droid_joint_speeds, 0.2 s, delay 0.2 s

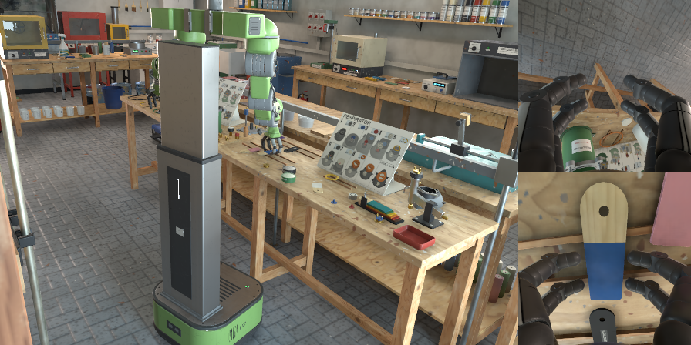R joints -29 23 19 50 144 111 104, 524 53 828, 0 0 -100, 36 93 0, 50, tips 18 -33 133, 18 33 132, -18 33 132, -18 -33 132. L joints 72 -14 53 90 57 -144 -101, 213 609 1020, 10 29 -95, -8 95 29, 44, tips 18 30 146, 18 -30 146, -18 -30 147, -18 30 146. Torso joints 781. Base. Camera -1259 -1253 1574, 74 57 -37, 63 -78 5

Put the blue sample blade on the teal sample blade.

[0.00, -0.01, 0.01, 0.01, -0.01, 0.01, -0.01, 0.68, 0.000, 0.017, -0.005, 0.000, -0.018, -0.002, 0.000, -0.025, -0.006, 0.000, 0.021, -0.005, 0.01, -0.01, 0.01, 0.00, 0.01, -0.01, 0.00, 0.65, 0.000, 0.000, 0.000, 0.000, 0.000, 0.000, 0.000, 0.000, 0.000, 0.000, 0.000, 0.000, 0.000, 0.000, 0.000, 0.00]
